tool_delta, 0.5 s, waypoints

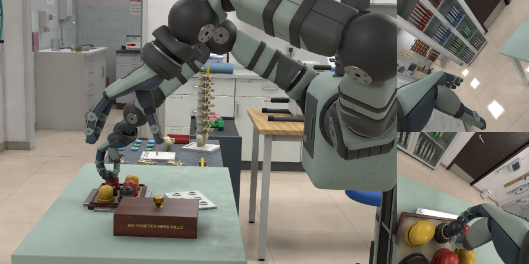R -232 409 1489, 1 100 1, -77 1 64, 31, tips 12 15 105, 21 59 105, 5 59 105, -9 36 47. L -105 173 842, 0 100 0, 100 0 -4, 81, tips 13 10 103, 18 -89 104, 3 -89 105, -11 -90 102. Base. Camera 482, 1 19 98, 100 -3 0

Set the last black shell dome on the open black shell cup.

R501500527501501500505t500497500i500503500m500503500r500500500 L501499500500500500500 B499500500
